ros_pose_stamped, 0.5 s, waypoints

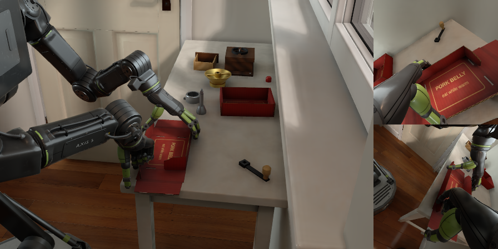R 445 -87 37, 1 -9 -100, -4 100 -9, 47, tips 14 4 123, 15 89 124, 6 44 74, -10 40 66, -22 39 59. L 495 115 30, -5 -16 -99, -100 -5 6, 96, tips 15 33 110, 21 -126 110, 4 -127 112, -13 -125 109, -28 -118 91. Base. Camera 719 -895 663, -14 85 -50, 99 17 0
right_pose: {position: {x: 0.4446, y: -0.0865, z: 0.0375}, orientation: {x: -0.021, y: 0.999, z: -0.044, w: 0.004}}
right_gripper: {position: 0.0470}
right_thumb: {thumb_x: 0.0136, thumb_y: 0.0043, thumb_z: 0.1234}
right_index: {index_x: 0.0152, index_y: 0.0890, index_z: 0.1237}
right_middle: {middle_x: 0.0061, middle_y: 0.0436, middle_z: 0.0744}
right_ring: {ring_x: -0.0097, ring_y: 0.0400, ring_z: 0.0657}
right_little: {little_x: -0.0217, little_y: 0.0390, little_z: 0.0594}
left_pose: {position: {x: 0.4948, y: 0.1150, z: 0.0296}, orientation: {x: 0.723, y: -0.685, z: 0.036, w: 0.076}}
left_gripper: {position: 0.0960}
left_thumb: {thumb_x: 0.0152, thumb_y: 0.0329, thumb_z: 0.1098}
left_index: {index_x: 0.0213, index_y: -0.1262, index_z: 0.1101}
left_middle: {middle_x: 0.0040, middle_y: -0.1268, middle_z: 0.1117}
left_ring: {ring_x: -0.0127, ring_y: -0.1250, ring_z: 0.1093}
left_little: {little_x: -0.0284, little_y: -0.1183, little_z: 0.0912}
base: {forward: 0.0000, left: 0.0000, turn_left: 0.000}

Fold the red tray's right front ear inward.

right_pose: {position: {x: 0.4582, y: -0.0322, z: 0.0374}, orientation: {x: -0.021, y: 0.999, z: -0.045, w: 0.004}}
right_gripper: {position: 0.0476}
right_thumb: {thumb_x: 0.0132, thumb_y: 0.0040, thumb_z: 0.1236}
right_index: {index_x: 0.0148, index_y: 0.0897, index_z: 0.1238}
right_middle: {middle_x: 0.0061, middle_y: 0.0436, middle_z: 0.0745}
right_little: {little_x: -0.0214, little_y: 0.0391, little_z: 0.0592}
left_pose: {position: {x: 0.4945, y: 0.1147, z: 0.0283}, orientation: {x: 0.723, y: -0.685, z: 0.036, w: 0.079}}
left_thumb: {thumb_x: 0.0148, thumb_y: 0.0311, thumb_z: 0.1109}
left_index: {index_x: 0.0212, index_y: -0.1253, index_z: 0.1102}
left_ring: {ring_x: -0.0128, ring_y: -0.1255, ring_z: 0.1092}
left_little: {little_x: -0.0290, little_y: -0.1180, little_z: 0.0915}
